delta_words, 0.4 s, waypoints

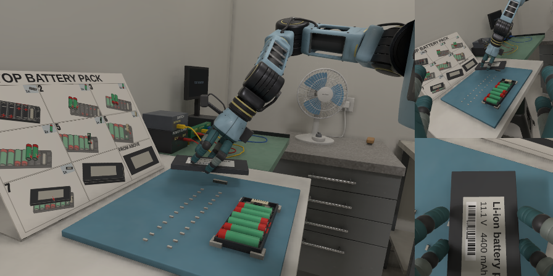R -3 195 634, -56 82 4, 6 -1 100, 64, tips 19 -40 124, 19 40 124, -19 43 122, -19 -43 122. L 172 -14 149, -29 7 95, 93 26 26, 112, tips 19 66 131, 19 -66 131, -19 -66 131, -19 66 131. Base. Camera 276, 1 22 98, 100 -4 0

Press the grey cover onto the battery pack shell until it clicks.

R right 44 up 3 near 101 ccw 40 open 1t500500500i500500500m500488501r500512501 L right 0 tipaway 0 B500500500
